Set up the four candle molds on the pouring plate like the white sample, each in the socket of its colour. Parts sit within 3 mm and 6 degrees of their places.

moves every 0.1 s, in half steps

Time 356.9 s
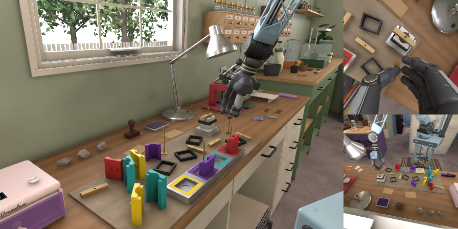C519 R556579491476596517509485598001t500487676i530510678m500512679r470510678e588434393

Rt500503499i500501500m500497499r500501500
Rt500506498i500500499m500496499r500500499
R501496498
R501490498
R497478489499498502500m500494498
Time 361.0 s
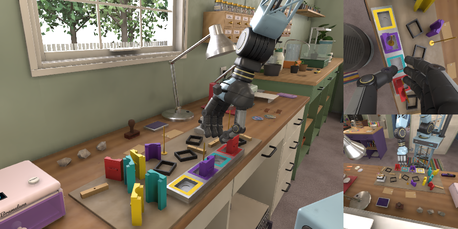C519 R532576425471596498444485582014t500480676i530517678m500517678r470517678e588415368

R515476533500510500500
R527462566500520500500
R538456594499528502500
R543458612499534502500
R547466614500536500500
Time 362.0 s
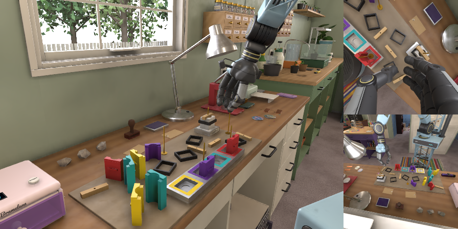C519 R549566472472595510489486598014t500480676i530517678m500517678r470517678e589422379

R541524608503534499500
R531528583503526499500
R519524552503516499500
R511516521503508499500
R504510505
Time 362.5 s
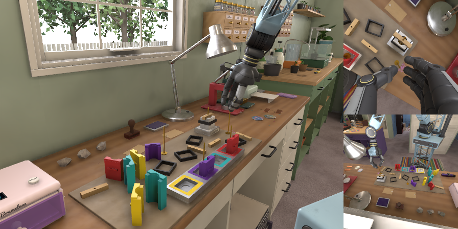C519 R556571491475596516509486599014t500480676i530518678m500517678r470518678e587430389

R501506498
hold
hold
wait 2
R500508500
R499516502
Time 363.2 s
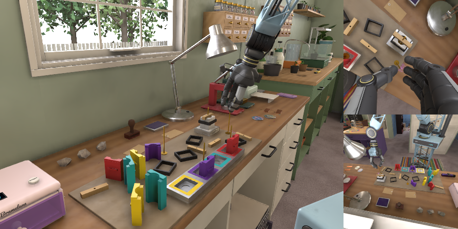C519 R556572491475595517509485598014t500480676i530518678m500517678r470518678e587431390

R497526501
R498530499
R501528498
R501522498t500501500i500499500m500498500r500499500
R501514498t500504500i500496500m500495500r500496500
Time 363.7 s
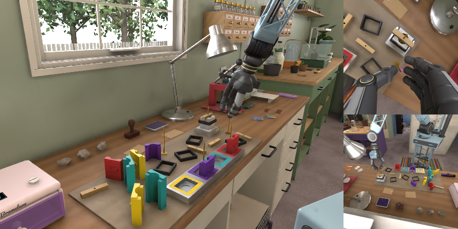C519 R556578491475596517509485599014t500480676i530518678m500517678r470517678e587434393

hold
R501504498t500504500i500496500m500495500r500496500
Rt500504500i500496500m500495500r500496500
Rt500504500i500496500m500495500r500496500
R501502498t500504500i500496500m500495500r500496500
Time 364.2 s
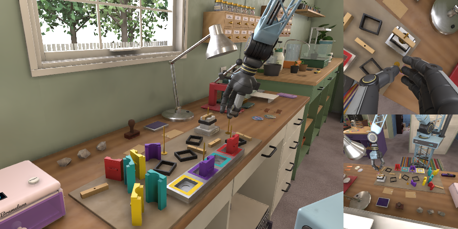C519 R556580491475595517509485599002t500485676i530512678m500511678r470512678e587434394

Rt500499500i500495500m500499500r500495500
Rt500501500i500501500m500498499r500501500
Rt500504498i500500499m500497498r500500499
R501500498
R501494498i500499500r500499500
R501490498m500496499
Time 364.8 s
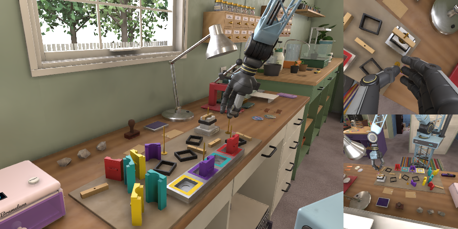C519 R556580491475595517509485599001t500487675i530509677m500510678r470509677e587434394

R501486498t500503499
R499486497
R501486498
hold
R501496498
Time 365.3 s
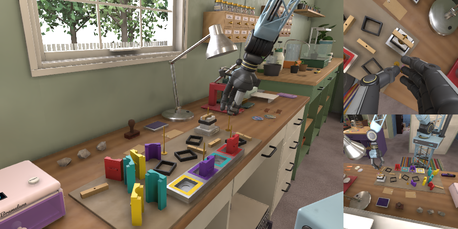C519 R556576491475595517509485598000t500487675i530509678m500510679r470509678e587433392

hold
hold
R498494485500498500500
R491488469500492500500
R480478438500482500500
